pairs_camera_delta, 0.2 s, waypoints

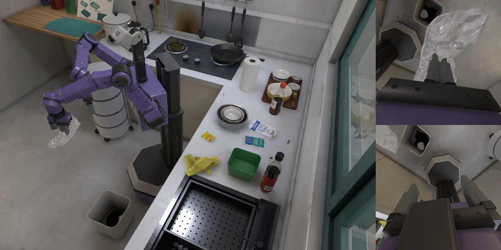R -538 -103 1393, -2 71 70, -42 -64 64, 94. L -626 35 1294, -4 68 73, -100 -4 -2, 5. Base. Camera 1899, 2 -71 -70

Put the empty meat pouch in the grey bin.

R: position x=+0 y=+0 z=+0 | L: position x=-7 y=+49 z=+46 rotation rx=+4.2 ry=-10.1 rz=-5.4 grip=+2 | base forward=+0 left=+0 turn_left=+0.0
